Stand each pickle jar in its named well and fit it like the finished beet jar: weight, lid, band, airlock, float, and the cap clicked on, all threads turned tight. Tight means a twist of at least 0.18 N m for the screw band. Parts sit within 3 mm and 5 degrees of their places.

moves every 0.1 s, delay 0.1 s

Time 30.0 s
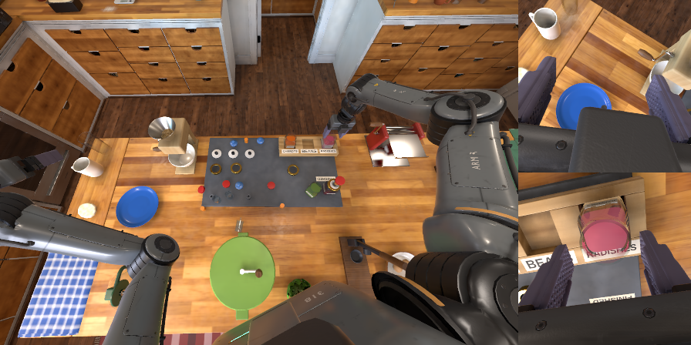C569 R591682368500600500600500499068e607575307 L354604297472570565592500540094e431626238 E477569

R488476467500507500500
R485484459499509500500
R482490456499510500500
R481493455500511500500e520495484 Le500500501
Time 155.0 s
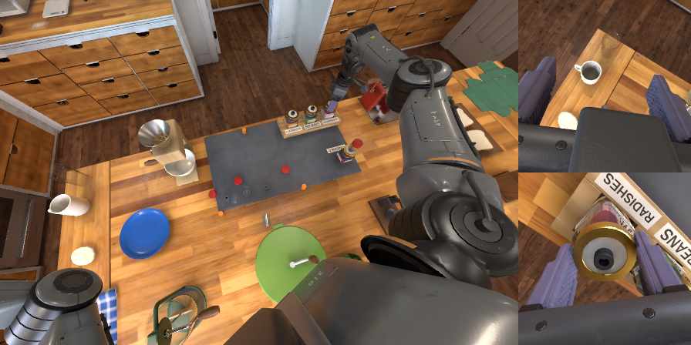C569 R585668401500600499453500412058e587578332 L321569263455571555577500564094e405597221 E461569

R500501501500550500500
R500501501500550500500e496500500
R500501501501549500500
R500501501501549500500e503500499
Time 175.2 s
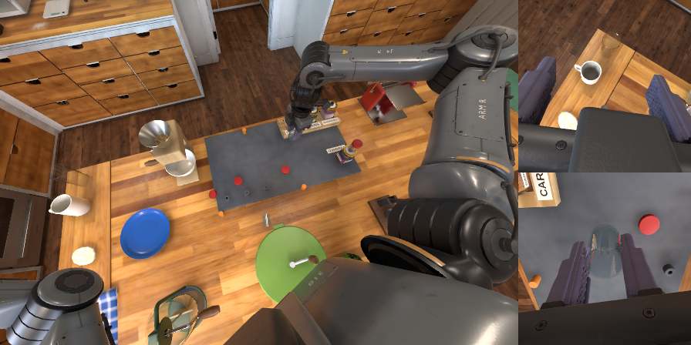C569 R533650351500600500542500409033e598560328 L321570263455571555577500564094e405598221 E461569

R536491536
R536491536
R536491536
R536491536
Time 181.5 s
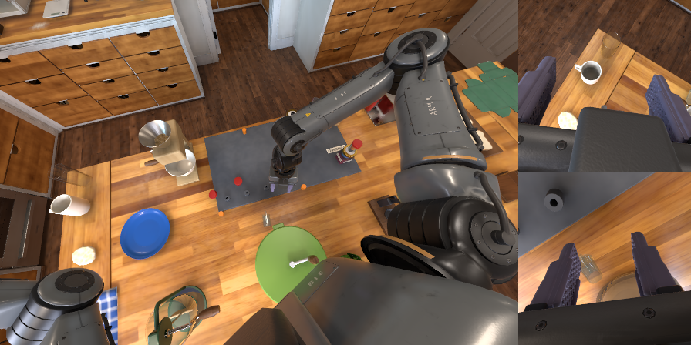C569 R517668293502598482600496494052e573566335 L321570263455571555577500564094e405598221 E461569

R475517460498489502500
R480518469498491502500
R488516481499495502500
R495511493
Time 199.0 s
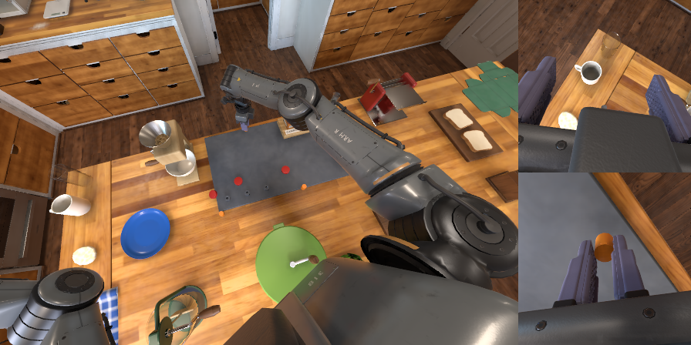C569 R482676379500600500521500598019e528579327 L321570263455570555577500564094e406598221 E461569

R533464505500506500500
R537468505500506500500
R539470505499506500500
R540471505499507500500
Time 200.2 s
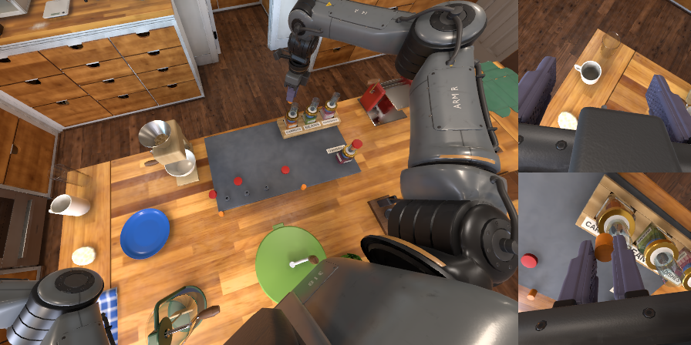C569 R532640386500600500549500587019e578555334 L321570263455571555577500564094e405598221 E461569

R511504502
R504504501
hold
hold
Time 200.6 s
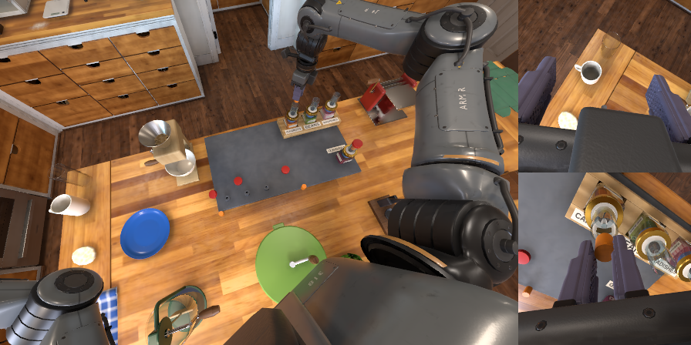C569 R537640387500600500551500586019e582555333 L321570263455571555577500564094e405598221 E461569

hold
R500507500
R500515500
R500518500
R499518500
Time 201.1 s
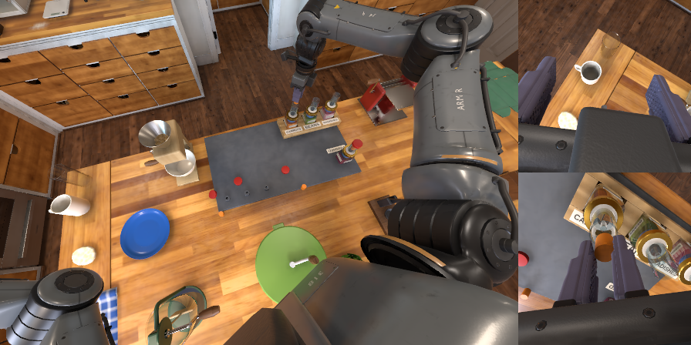C569 R537644387501600500551500586019e582556333 L321570263455571555577500564094e405598221 E461569

R500516500
R500513500500500501509
R500507500
hold
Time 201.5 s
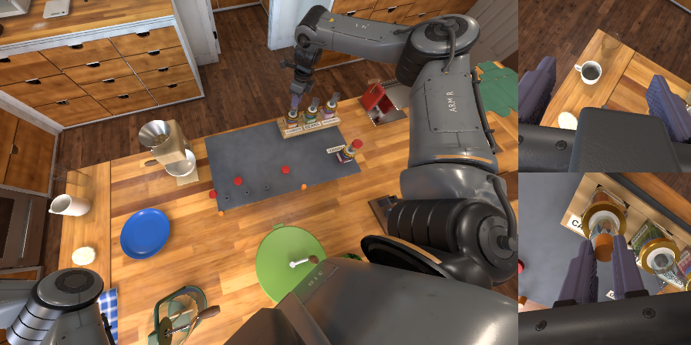C569 R537651387500600500551500586019e581559334 L321570263455571555577500564094e405598221 E461569

hold
hold
hold
R500499500
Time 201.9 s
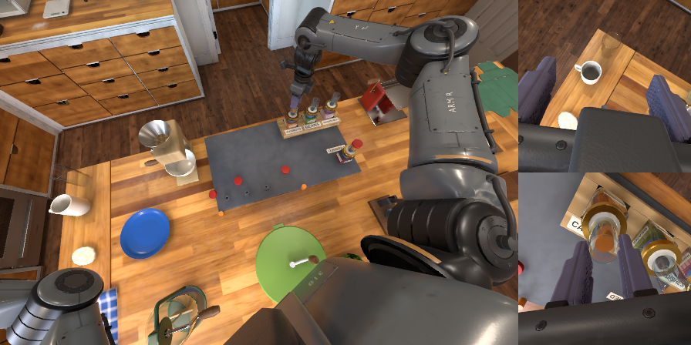C569 R537651387500600500551500586028e581560334 L321570263455571555577500564094e405598221 E461569

R499494499
R497490496500500500506
R489490486500501500500
R481493473500502500500
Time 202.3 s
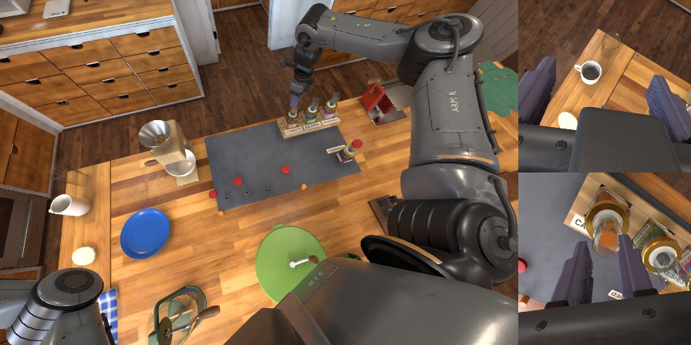C569 R535648386500600500551500586028e582559333 L321570263455570555577500564094e405598221 E461569

R475500463500503500500
R471505459500503500500e499498500
R469508457500503500500
R469510457500503500500
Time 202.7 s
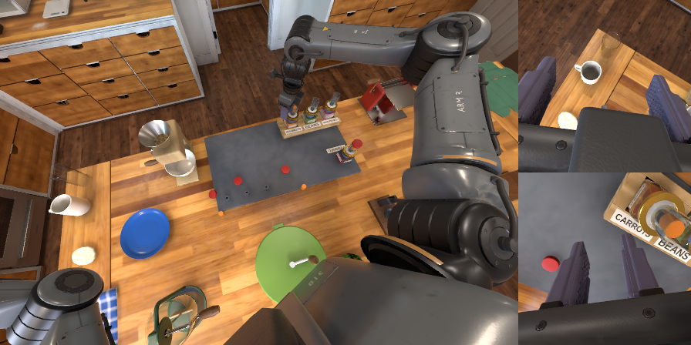C569 R524648369500600500555500584034e584558333 L321570263455571555577500564094e405598221 E461569

R470511457499503500500
R470511458499503500500
R470511458500503500500
R470511458500502500500
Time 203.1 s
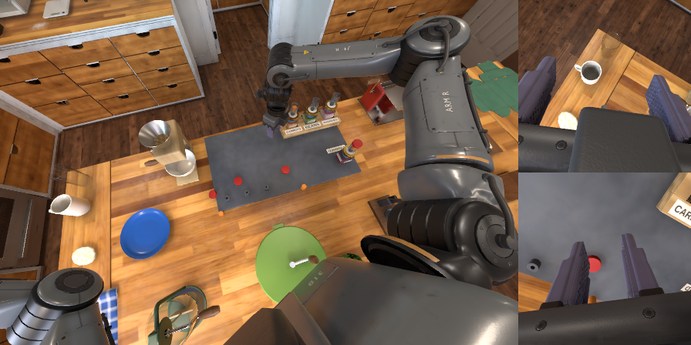C569 R510653350500600500559500581034e578560334 L321570263455571555577500564094e405598221 E461569

R470512457499502500500e471504503
R469511458499503500500e470504503
R470511458500503500500e466506501
R470512458500503500500e465507500
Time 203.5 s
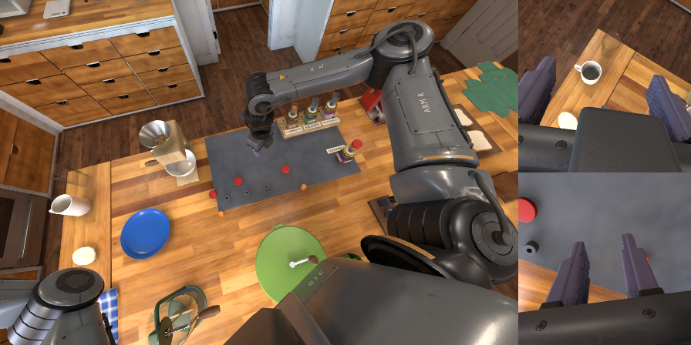C569 R496659331500600500562500578034e566562336 L321570263455571555577500564094e406598221 E461569

R470512457500503501500
R470511457500503501500
R470510457500503500500
R470511458500503500500
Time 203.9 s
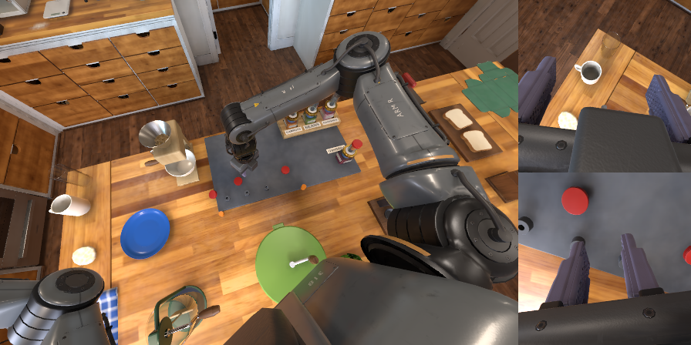C569 R483664312500600500566500575034e549566335 L321570263455571555577500564094e406598221 E461569

R469512458
R470512458500502500500e458510484
R471513458500503500500e457512480
R471515459500503500500e460513478
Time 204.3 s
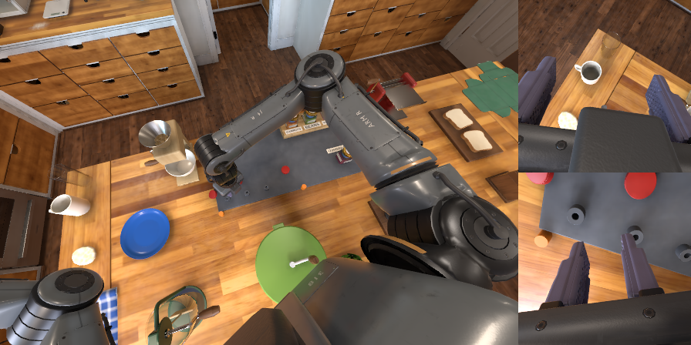C569 R469669293500600500569500573034e529571329 L321570263455571555577500564094e405598221 E461569

R472518461500503500500
R475519465500502500500
R483517476500501501500
R492514489500501501500
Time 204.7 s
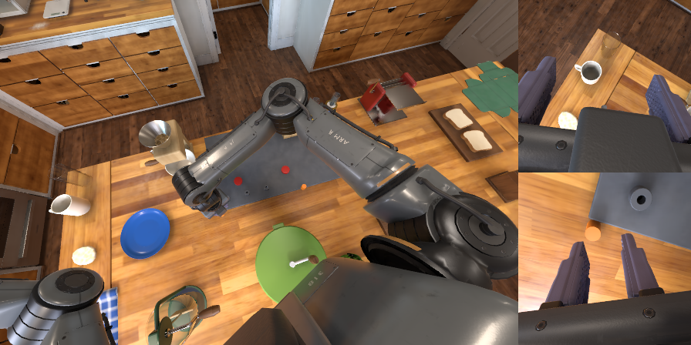C569 R458677276500600500571500570034e512578318 L321570263455571555577500564094e406598221 E461569

R498508497
hold
hold
hold
R499504500
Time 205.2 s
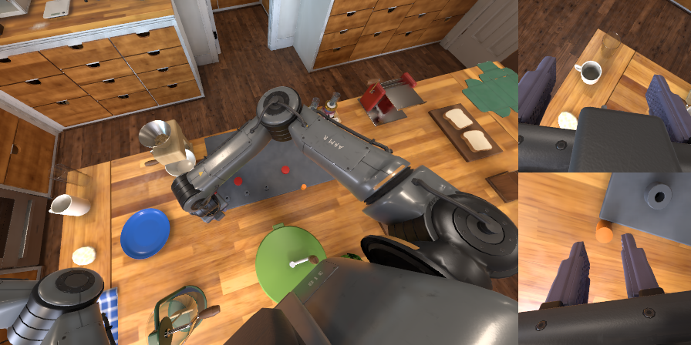C569 R457680275500600500572500570034e510581315 L321570263455571555577500564094e406598221 E461569

R499509500
R500515500
R500519500
R500517500
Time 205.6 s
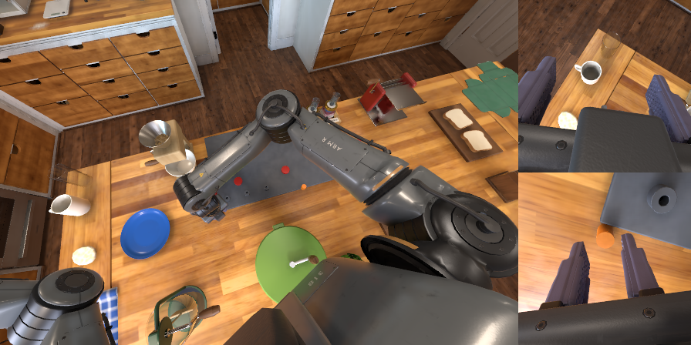C569 R456684275500600500572500570034e509584314 L321570263455571555577500564094e406598221 E461569

R500511500
R500506500
hold
hold
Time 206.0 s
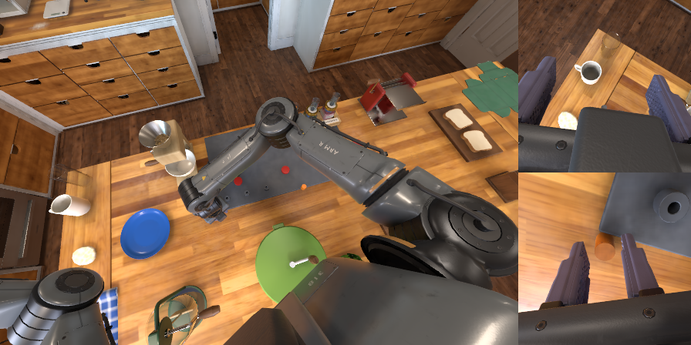C569 R456689275500600500572500570034e509587313 L321570263455571555577500564094e406598221 E461569

R500499500500500500482
hold
hold
hold
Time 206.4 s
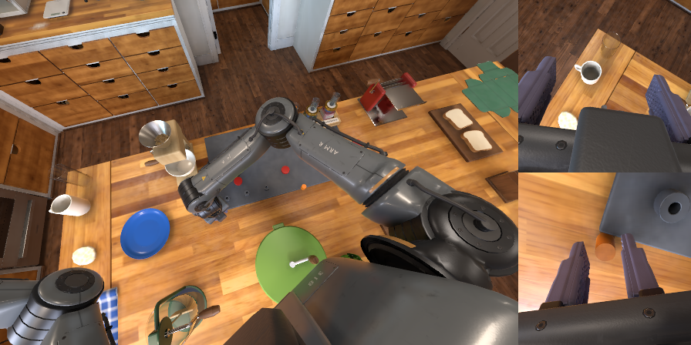C569 R456689275500600500572500570034e509587313 L321570263455571555577500564094e406598221 E461569

hold
hold
R500499500
R501493501
R503485504
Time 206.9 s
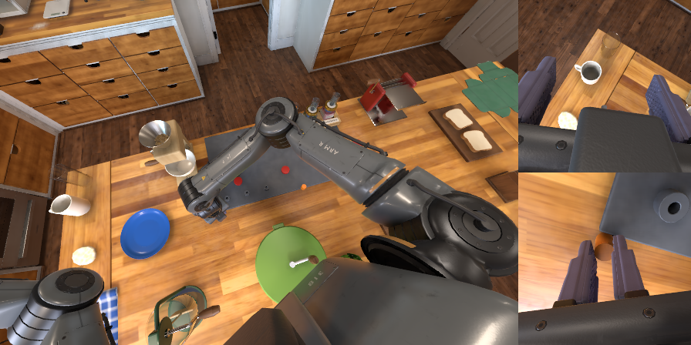C569 R456689275500600500572500570019e509587313 L321570263455571555577500564094e406598221 E461569

R510477512
R519472522
R527473531
R530477535e537478526
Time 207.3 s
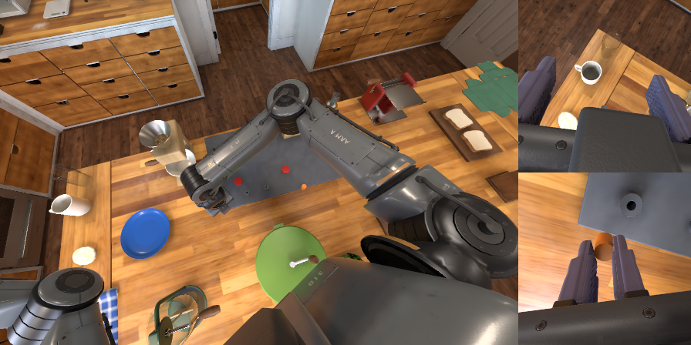C569 R463678282499600500572500570019e515581319 L321570263455570555577500564094e406598221 E461569

R532481537
R533484538
R533486538
R533488538
